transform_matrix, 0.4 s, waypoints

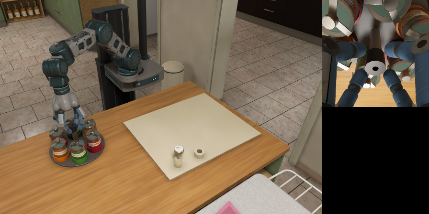R 455 -494 122, 16 1 -99, 68 72 12, 43, tips 0 -31 157, 32 0 157, 0 31 157, -31 0 157. Base. Camera 1382 -676 847, -67 46 -58, 56 83 0
matrix: -0.716 0.680 0.161 0.455 0.690 0.724 0.010 -0.494 -0.110 0.118 -0.987 0.122; gripper: 0.043; thumb: 0.000 -0.031 0.157; index: 0.032 0.000 0.157; middle: 0.000 0.031 0.157; ring: -0.031 0.000 0.157
base: 0.000 0.000 0.000

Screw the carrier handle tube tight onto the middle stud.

matrix: -0.961 0.266 0.081 0.455 0.270 0.962 0.046 -0.494 -0.065 0.066 -0.996 0.121; gripper: 0.044; middle: 0.000 0.032 0.157
